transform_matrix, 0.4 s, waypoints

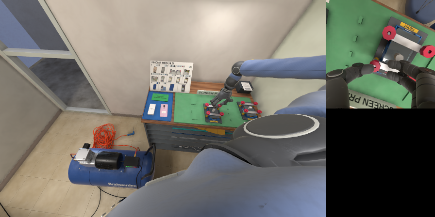R 475 -763 81, 0 -1 -100, 25 97 -1, 30, tips 0 -27 159, 15 25 160, -15 25 161. Base. Head -28 52. Camera 120 -46 878, 54 -28 -79, -47 -88 0
matrix: -0.969 0.246 0.005 0.475 0.246 0.969 -0.011 -0.763 -0.007 -0.010 -1.000 0.081; gripper: 0.030; thumb: 0.000 -0.027 0.159; index: 0.015 0.025 0.160; middle: -0.015 0.025 0.161
base: 0.000 0.000 0.000
head: -0.488 0.907

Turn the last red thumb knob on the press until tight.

matrix: -0.967 0.255 0.008 0.469 0.255 0.967 -0.002 -0.778 -0.008 0.000 -1.000 0.082; gripper: 0.034; thumb: 0.000 -0.030 0.161; index: 0.015 0.026 0.160; middle: -0.015 0.026 0.160
head: -0.487 0.907
